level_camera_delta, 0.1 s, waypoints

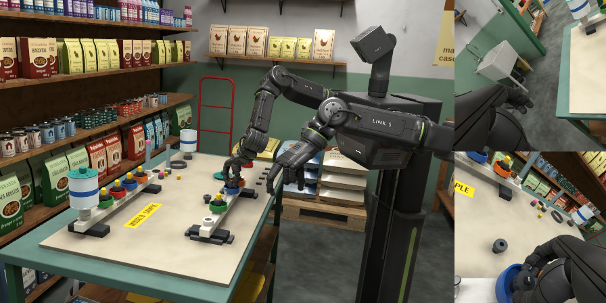R 39 495 1324, 0 100 0, -62 0 79, 25, tips 13 18 105, 21 55 106, 6 56 106, -8 36 47, -18 35 43. L 156 334 873, 0 100 0, 91 0 42, 69, tips 13 2 105, 20 -80 105, 5 -80 105, -8 -33 55, -18 -33 50. Base. Camera 598, 1 28 96, 100 -5 0

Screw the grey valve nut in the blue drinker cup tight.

R500499499499453500504t499498500i500503500m500503500r500500500l501499501 L500500501500500500499t500499500i500500500m500500500r500499499l500500500 B500500500
